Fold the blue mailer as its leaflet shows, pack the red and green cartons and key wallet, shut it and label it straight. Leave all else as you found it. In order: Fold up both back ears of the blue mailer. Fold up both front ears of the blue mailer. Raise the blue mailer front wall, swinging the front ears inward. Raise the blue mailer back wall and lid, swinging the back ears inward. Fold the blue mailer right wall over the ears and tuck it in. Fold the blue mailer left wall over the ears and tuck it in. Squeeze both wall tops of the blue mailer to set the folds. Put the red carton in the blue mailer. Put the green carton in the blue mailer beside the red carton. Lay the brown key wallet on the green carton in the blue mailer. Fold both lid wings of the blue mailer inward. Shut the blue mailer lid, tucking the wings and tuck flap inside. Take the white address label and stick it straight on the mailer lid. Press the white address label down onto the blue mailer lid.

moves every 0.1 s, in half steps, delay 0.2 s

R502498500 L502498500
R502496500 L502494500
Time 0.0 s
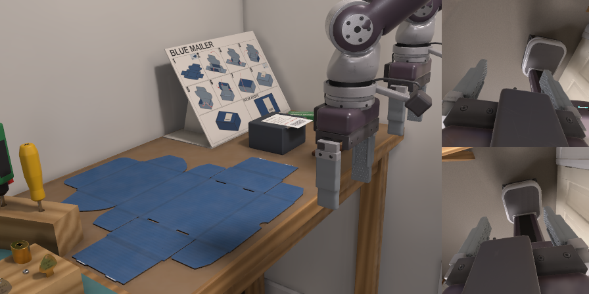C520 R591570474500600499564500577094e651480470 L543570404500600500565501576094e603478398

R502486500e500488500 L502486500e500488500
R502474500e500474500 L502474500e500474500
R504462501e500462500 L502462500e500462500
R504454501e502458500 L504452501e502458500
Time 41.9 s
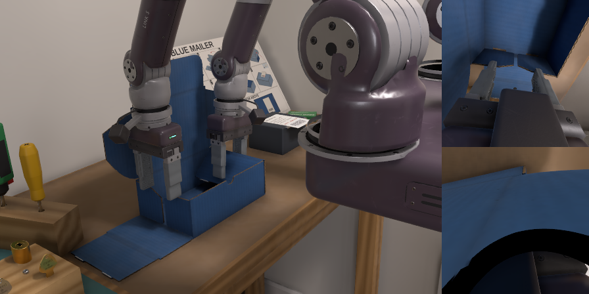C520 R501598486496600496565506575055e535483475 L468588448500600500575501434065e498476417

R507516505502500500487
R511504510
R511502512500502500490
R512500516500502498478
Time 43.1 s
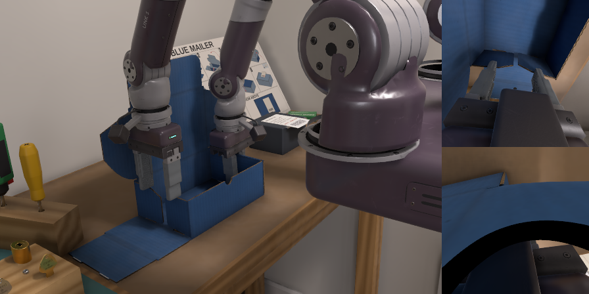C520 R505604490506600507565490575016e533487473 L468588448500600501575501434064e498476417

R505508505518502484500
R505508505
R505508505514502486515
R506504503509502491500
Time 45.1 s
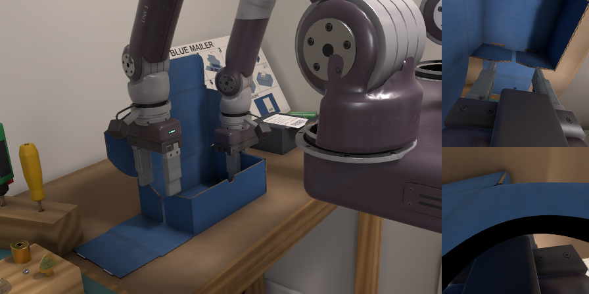C520 R508604493500600500566500575013e536485480 L469584448500600500578500437086e500472416

R521500523 L515494506500436500500
R514500514 L516496504500438500500
Re499502504 L512498502500438500500e508504499
R502498498 L506498497500438500500
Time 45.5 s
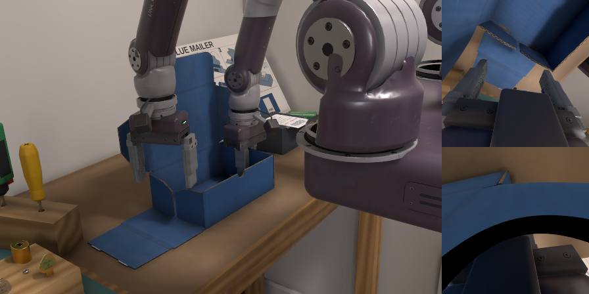C520 R512604498500600500566500575013e539485483 L472583449500600500597500478094e502471416

L499500492500438500500
L486506482501442496500
L474514470503448490500
L454520455506448489500
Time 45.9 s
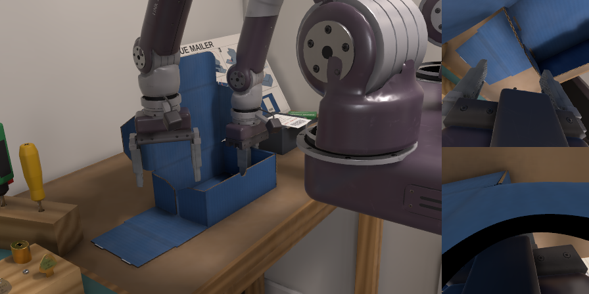C520 R512604499500600500566500575013e538485483 L472584448500600500597500524094e501472415

L439526445507444491500
L433530440507442491500
L437528443507448491500
L461516462503468494500
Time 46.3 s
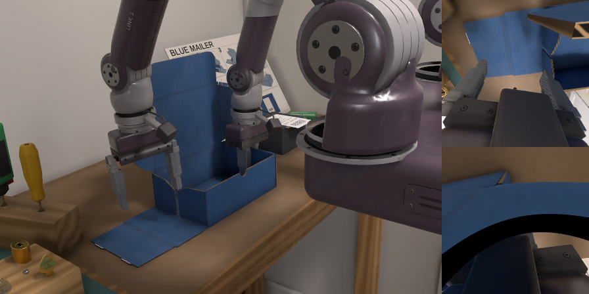C520 R512604499500600500566500575013e538485483 L461589439507600506579491561094e490477408

hold
L502498498500498502500
hold
hold
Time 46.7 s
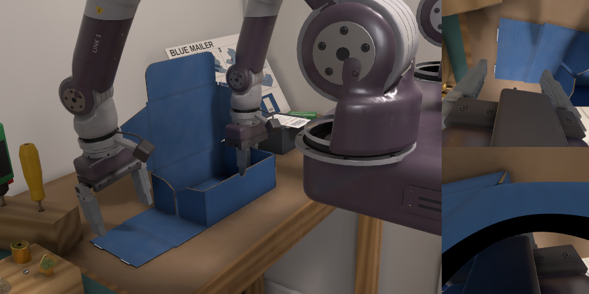C520 R512604498500600500566500575013e538485483 L454592432509599510565486575094e486479405

hold
hold
R502498500
R504498501 L504498499
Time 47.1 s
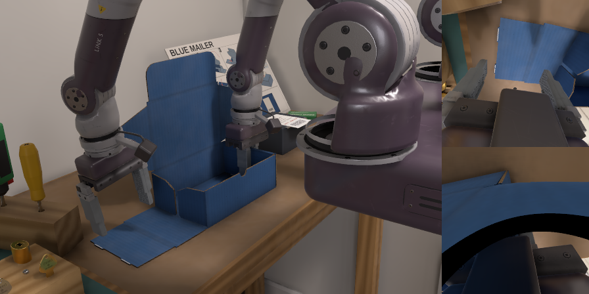C520 R512604498500600500566500575013e538485483 L454592432509599510565486575094e486479405

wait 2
R502498500
hold
R502498500497500504500 L500504502500502498500
R502498500491500509500 L497514506502504498500
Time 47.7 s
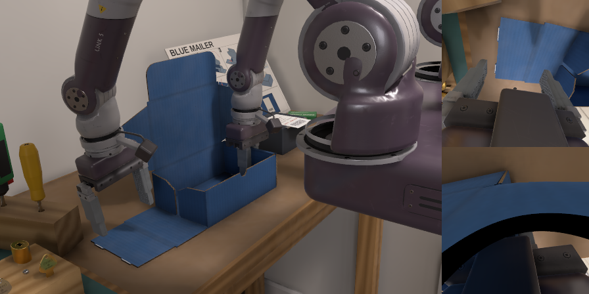C520 R512604499500600500566500575013e539485483 L454592432509599510565486575094e486479405

R502498500489500509500 L495524505504502499500
R502498500493500507500 L499532504505500497500
L503536505
R502498498498500502500 L506538503502500498500
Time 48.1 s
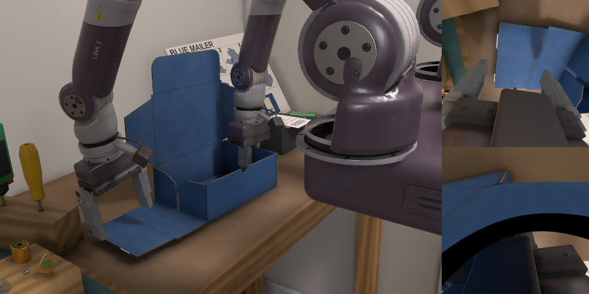C520 R512604499495600494566507575013e541485486 L454596433511599512566484574094e483484405

L508528503504500499500
L509510505
L509496509
L509490509
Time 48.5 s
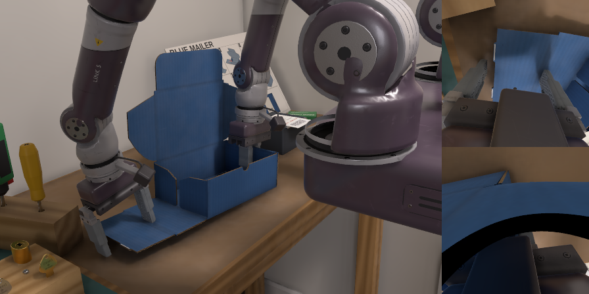C520 R512604499494600493565509575013e541485486 L455603434513598514565481573094e482489406

L509488507
L507486505
R502498498502500498500 L509476507502500498500
R502498498505500495500 L513458510505500495500
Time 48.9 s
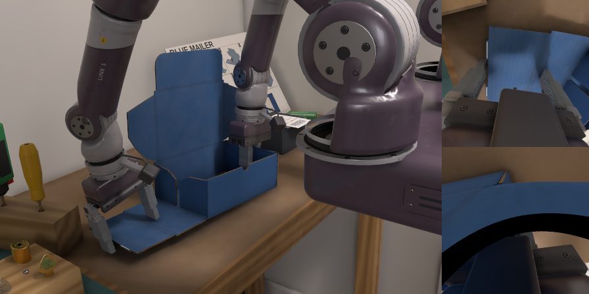C520 R512604499494600493565509575013e541485486 L456601436512598515565481573094e483487407

R501498496507500495500 L518448517509500491489
R499498496507500495500 L525450524514500488500
L532458531516500484478
R496498497500500500500 L535466537519500482500
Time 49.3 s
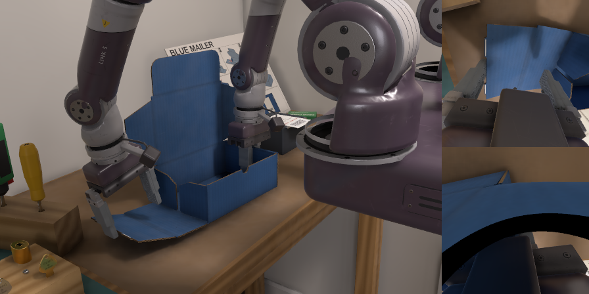C520 R513604499499600498566502575013e539485484 L458592439516597519565475572084e486481406

R498498498502500500500 L539478542519500482485
L541492542519500482500
R500498498500500500500 L541504542521500481495
R500498498 L539514542523500481500
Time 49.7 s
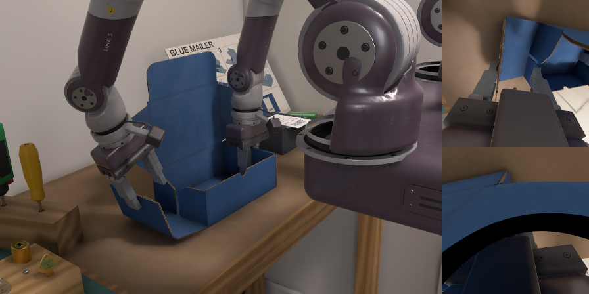C520 R512604499500600500566500575013e538485483 L466586447527591530561459568056e487480406

L535524537521500483500
R502498498 L532536531516500486500
L522532519511500491500
L511516508
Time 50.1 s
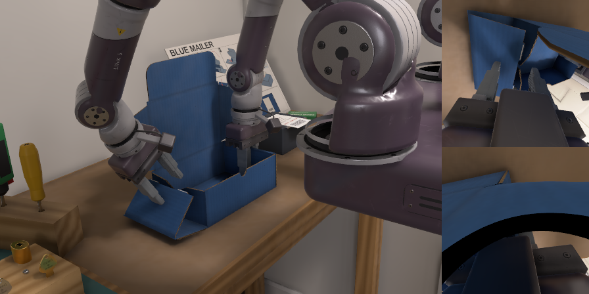C520 R512604499500600500566500575013e538485483 L473591455539582543555442561052e485489409

L506504501502500498500
hold
hold
hold
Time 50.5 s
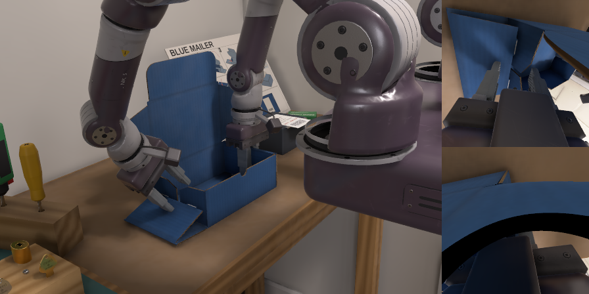C520 R512604499500600500566500575013e538485483 L475594457541579546553439559052e485491409

L493472491
L484450482
L477454473498500502500
L472470468
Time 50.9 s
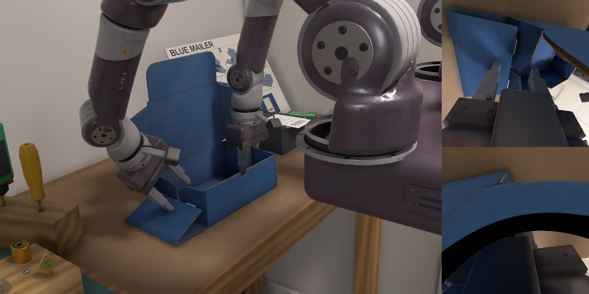C520 R512604499500600500566500575013e538485483 L474591456541579546553439559051e485487407

L465484461498500502500
R500498500498498502500 L462496456495500503504
R502498500495500503500 L471502464495500503500
R502498500495500505500 L483508477495500505504
